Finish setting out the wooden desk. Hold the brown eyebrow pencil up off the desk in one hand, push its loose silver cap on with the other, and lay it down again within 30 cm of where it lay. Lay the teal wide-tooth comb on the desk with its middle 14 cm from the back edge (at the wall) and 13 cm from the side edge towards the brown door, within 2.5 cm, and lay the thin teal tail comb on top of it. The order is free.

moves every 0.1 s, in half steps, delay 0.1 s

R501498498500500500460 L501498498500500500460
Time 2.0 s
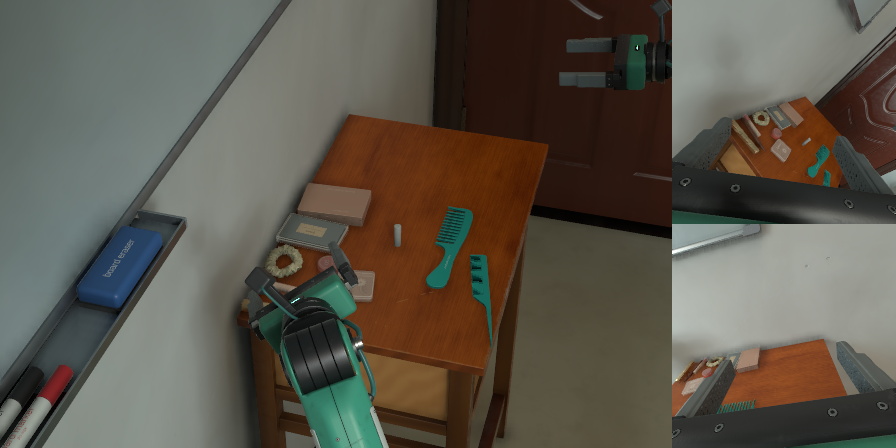C539 R591740654404513524525505597110e683799590 L485737524484526595586457526110e529780407

R486506488501500496460 L501508508496496499460
R464520472500498490460 L503526527488488499460
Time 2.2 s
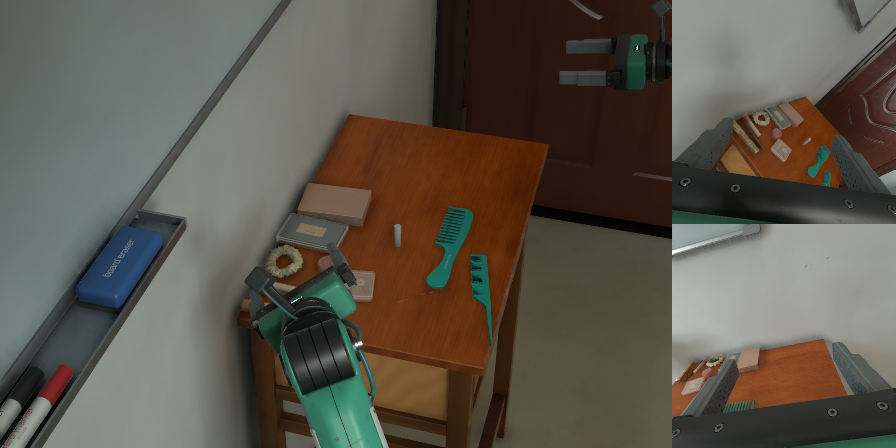C539 R591740654404513525525505597091e683799590 L485737524484526595586457527095e529780407

R442534454498496482460 L502542546483480500460
R425544444496494478500 L501554557478474499468
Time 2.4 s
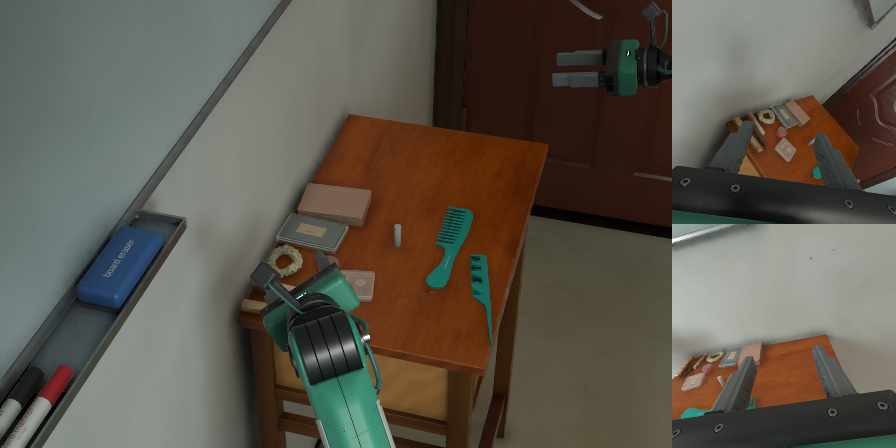C539 R586743651404518523525504597051e683799590 L485741528479531593585458533055e528780409

R416546438497494476500 L502558563474472499500
R418548437499494474500 L504560564472472498500
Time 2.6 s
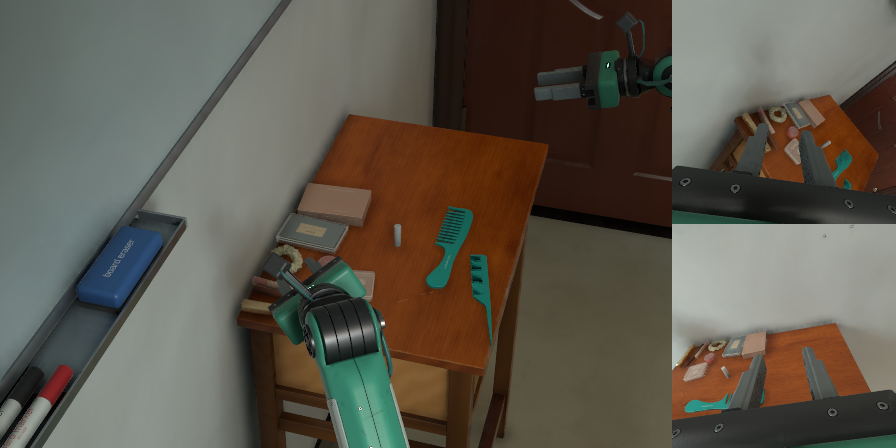C539 R578748645406526521523504597040e683797593 L485747534470538587581461544034e528781414

R418548437499494474500 L505560562474470499500
R418548437497494473500 L504560560473470500500
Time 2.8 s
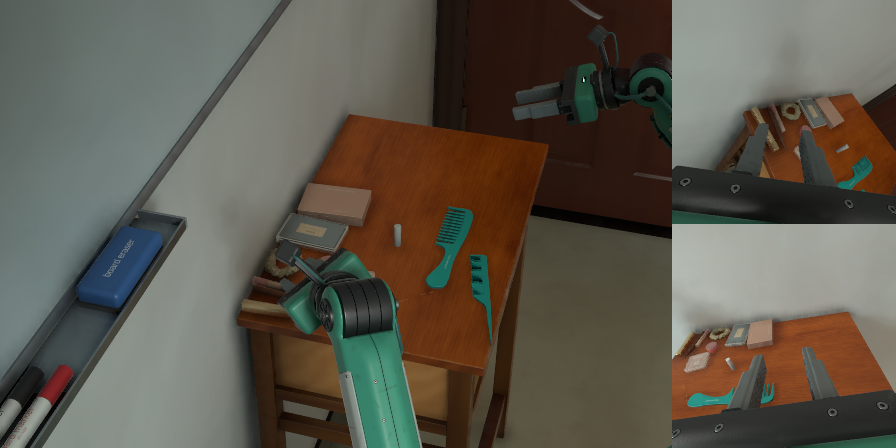C539 R569753638408535519521502598040e682796597 L485754541462547580575465556034e527781422

R418548437497494473500 L504560560473472500500
R418548437499494474500 L504558560474472499500
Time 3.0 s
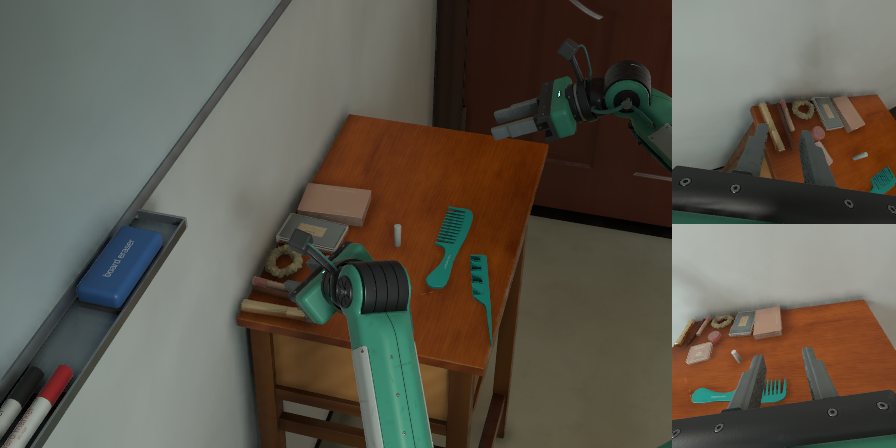C539 R560759632412544516519502598040e678794602 L485760548454554570569472567034e527782431

R418548437497494476500 L506558561474472499500e483464579
R418546437497494476500 L506556561472472498500e463434569
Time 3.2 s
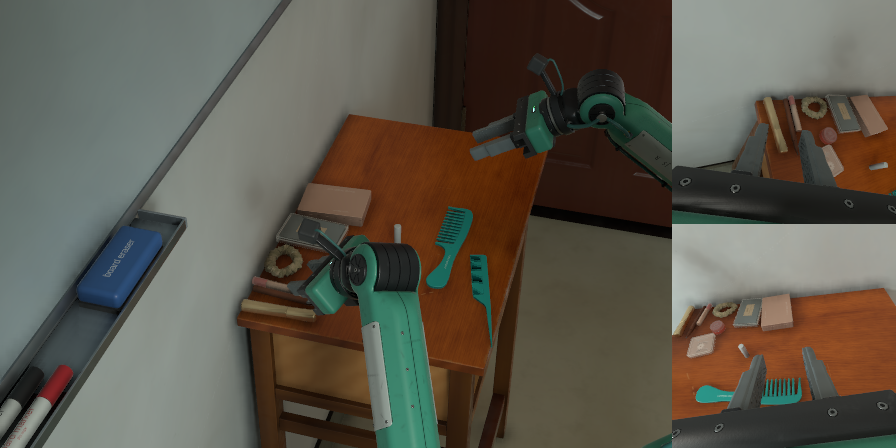C539 R551764625416552514517500599040e672792609 L486767555448561560561478576034e527781440

R418546437497494473500 L506556558474470499500e462422574
R419546438497494473500e391494533 L506556558474472499500e479426585
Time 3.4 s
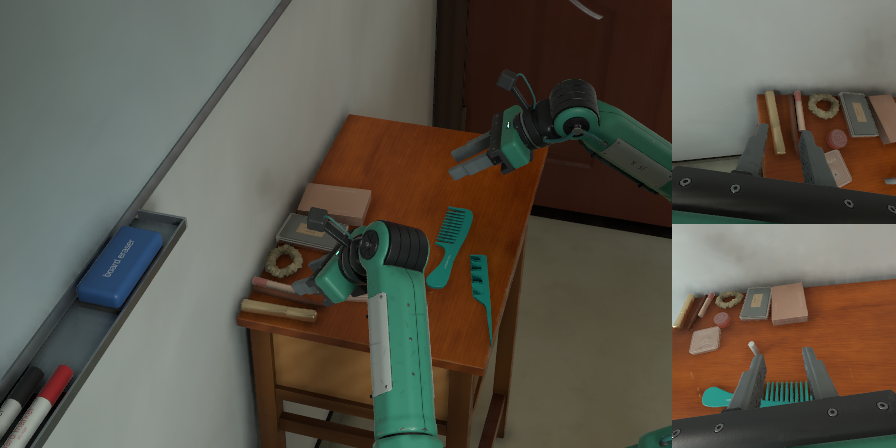C539 R542769619420559512515500599040e664790614 L486773561443567548553486584034e524775447

R431540446498496479500 L507548549477476498500e491436582
R446530455497496483500 L508536537481482499500e496446568
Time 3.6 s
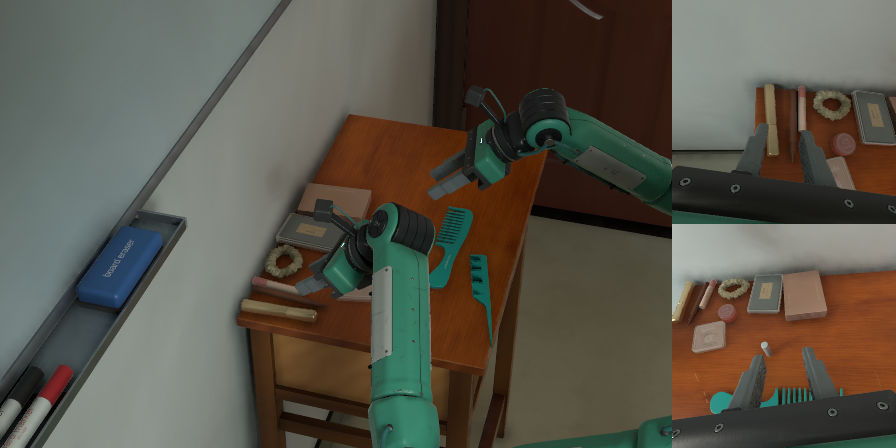C539 R534775613426567510513500599040e653789618 L486779568438570535544494590034e521767456

R468516470498496489500 L507520522490488500500e499464543
R486504485
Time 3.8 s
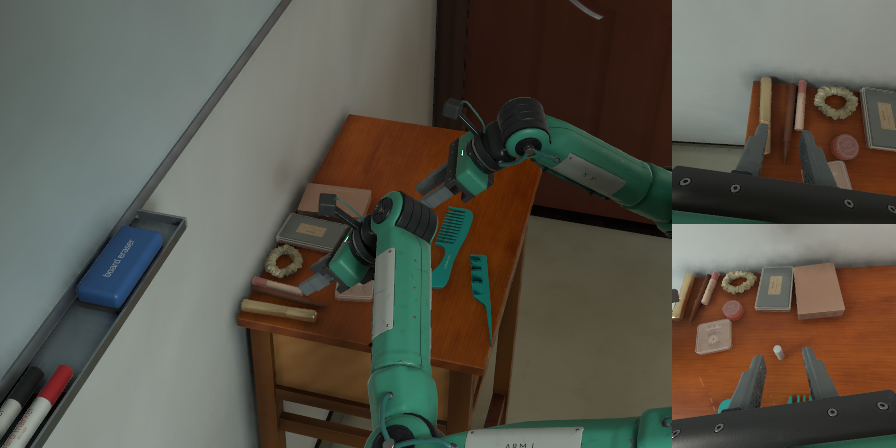C539 R529778609430571508512500599040e645789619 L487783571436572527538500592034e521761463

hold
hold
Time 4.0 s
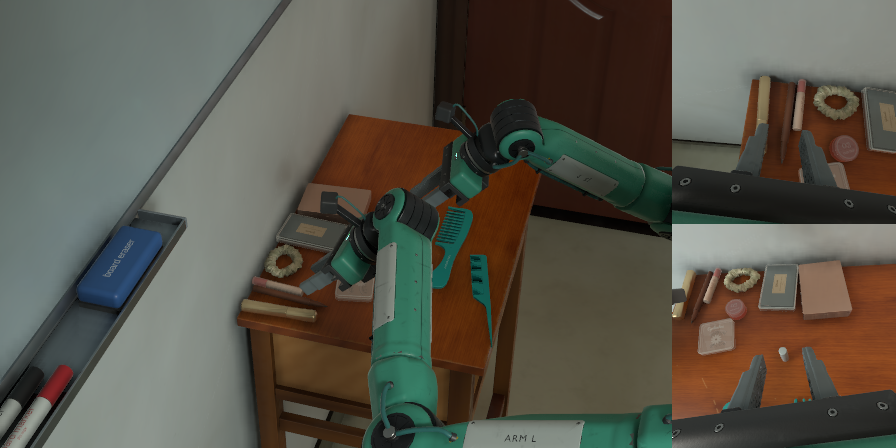C539 R528778608430571508511500599040e642789619 L487783572436572526537500593034e520759465

R501498498
hold
hold
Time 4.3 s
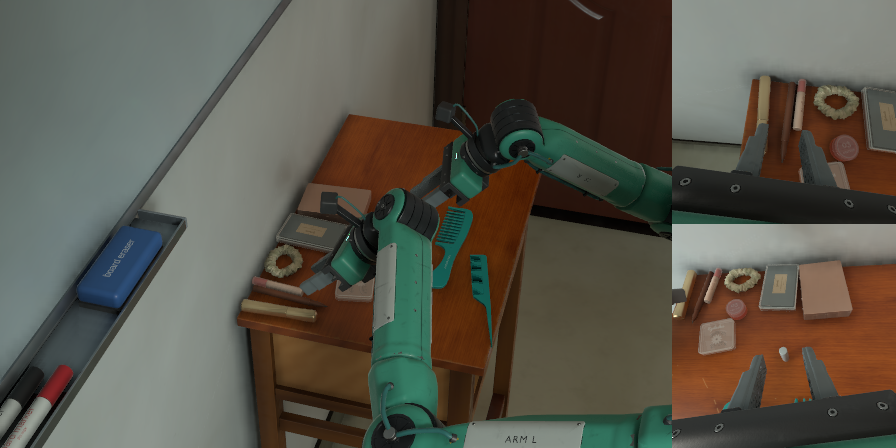C539 R528778608430571508511500599040e642789619 L487783572436572526537500593034e520759465

hold
R502496497
L500496497
hold
R501498498
R500502497500500500494 L501502498500500500483
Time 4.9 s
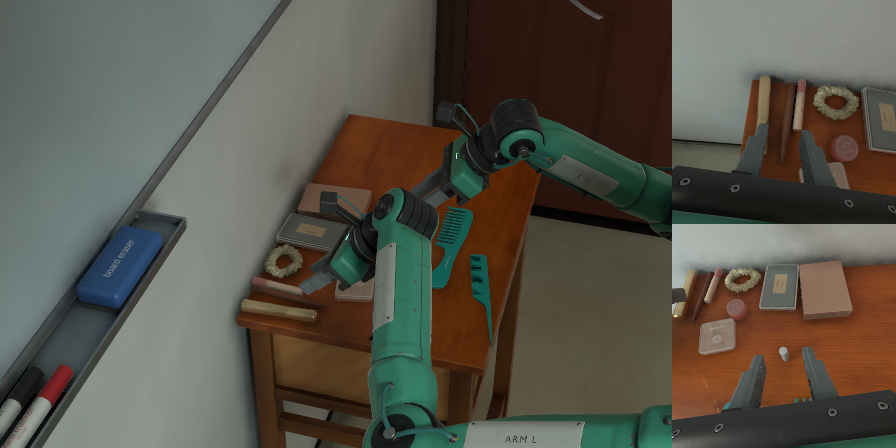C539 R528778608430571508511500599040e642789619 L487783572436573526537500593034e520759465

R494514498 L495516507498500499500e498490506
R487526498 L491532513e495480511
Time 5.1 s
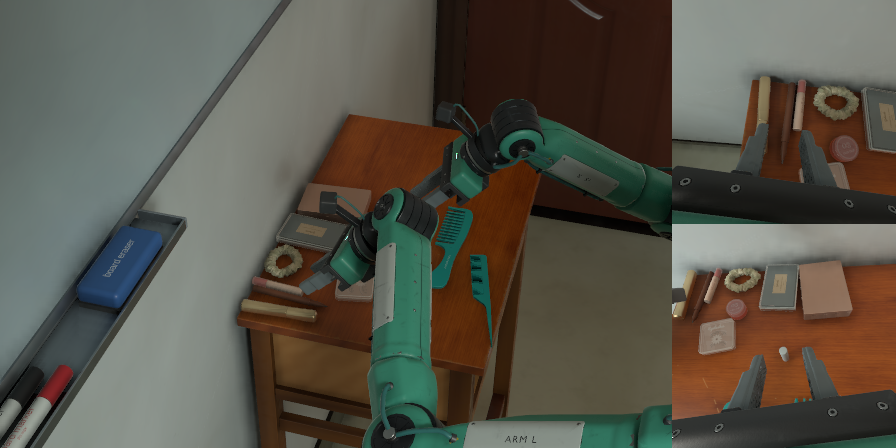C539 R528778608430571508511500599036e642790618 L487783572436573526537500593025e520759465

R481532499 L489536512e493476510
R482532497 L493536507e494480505
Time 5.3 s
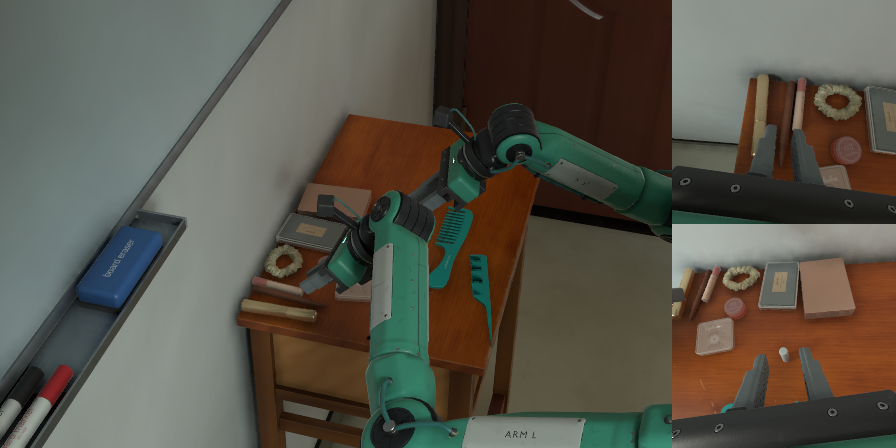C539 R526781608430571507511500599034e642791618 L486787573437573525537500593017e520757466

R482532497 L498530503e496486502
R482532497 L501528498e498492503
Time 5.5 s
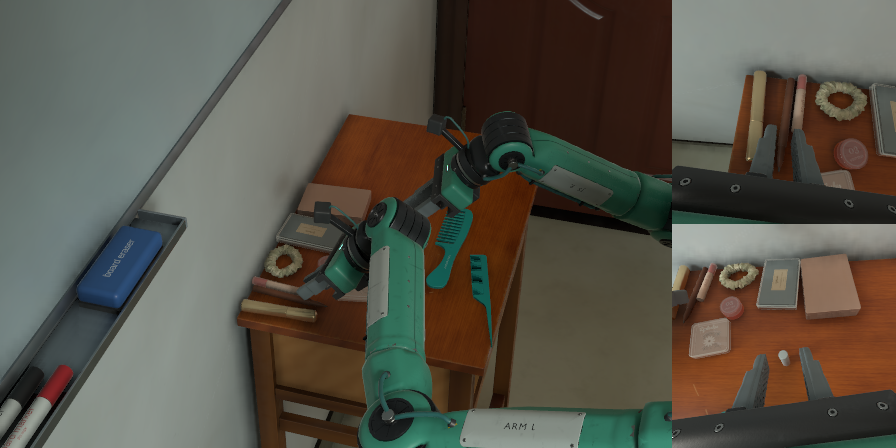C539 R524785608430571507511500599034e641792616 L485791574436573525537501593017e519755467

R484530498 L501524498e498492503
R488526496 L501520498e499494502
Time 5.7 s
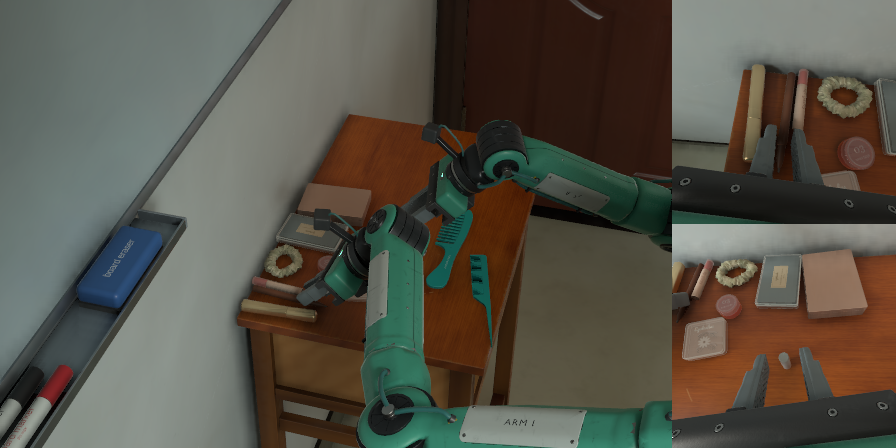C539 R522788608430571507511500599034e641793615 L485794575436573525537500593017e519754467

R494514498 L503510500
hold
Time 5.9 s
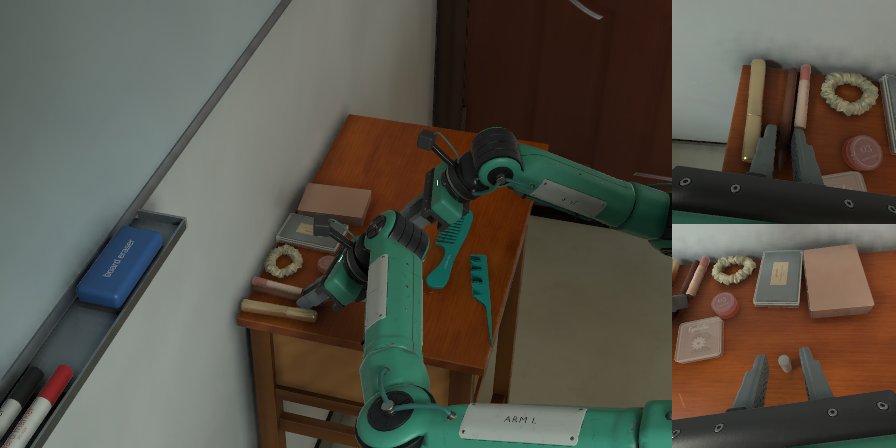C539 R521792608430571507511500599034e641794614 L484796574436573525537500593017e518753467

R501498498
L502502497
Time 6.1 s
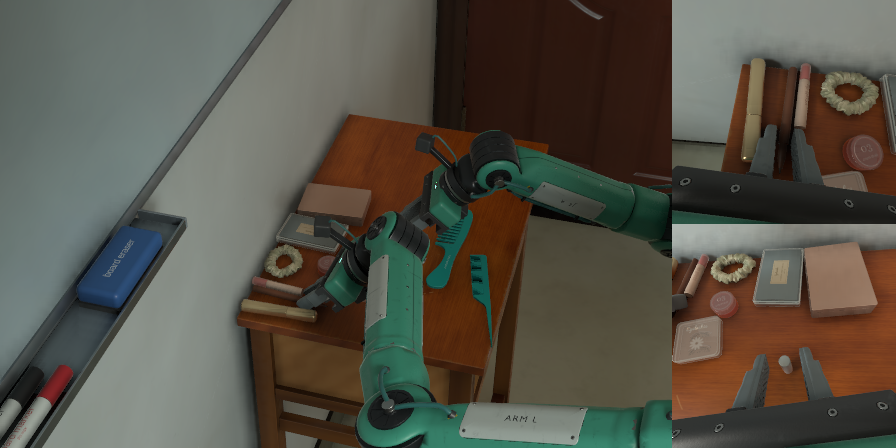C539 R520792607430571508511500599034e641794613 L484796574436573525537500593017e518753467

hold
hold
R501496498
hold
R501496498
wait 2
L502500497e499494504
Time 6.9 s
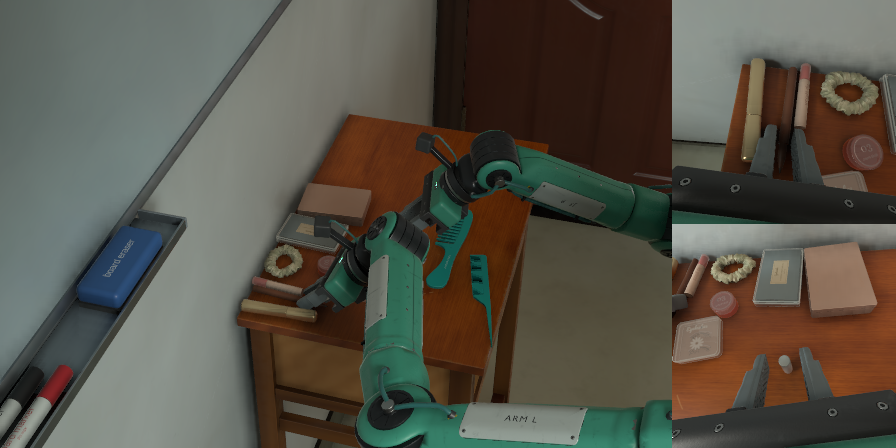C539 R520792607430571508511500599034e641794613 L484796574436573525537500593017e518753467

R501498498503500500466 L502498497500500500483e495486507
hold
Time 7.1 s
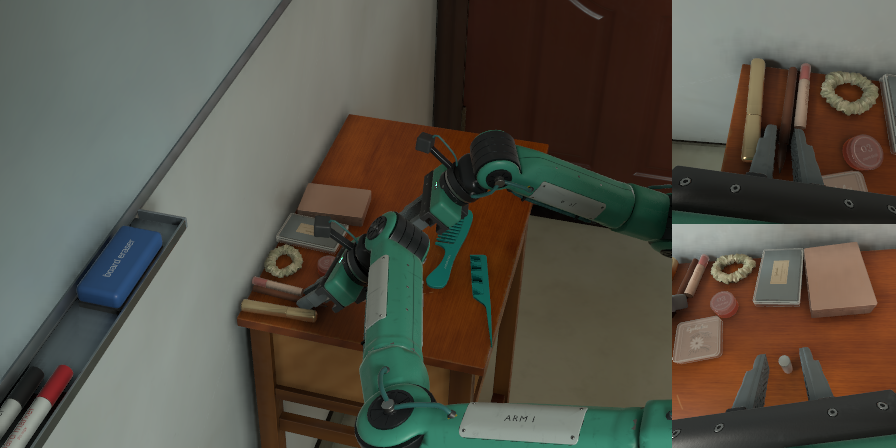C539 R520792607430571508511500599034e641794613 L484796574436573525537500593017e518753467

R501496498500500500500
L501498498
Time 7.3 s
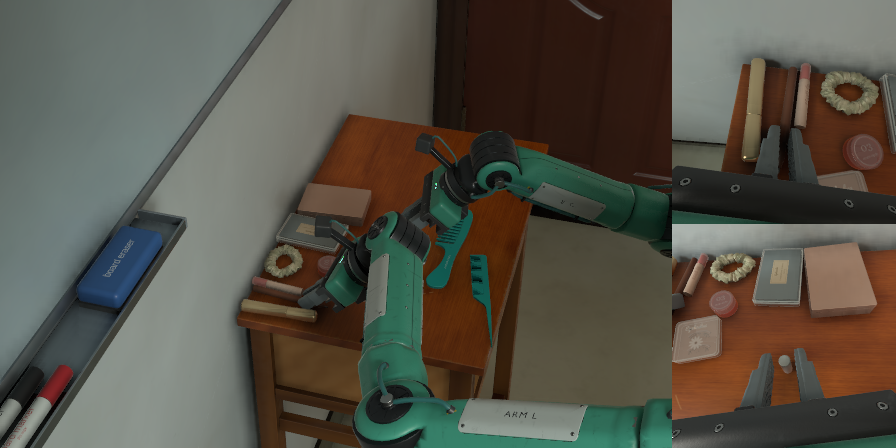C539 R520792607430571508511499599013e640794614 L485796574436573525537501593010e518751467

L504496498
L517496493e494484498
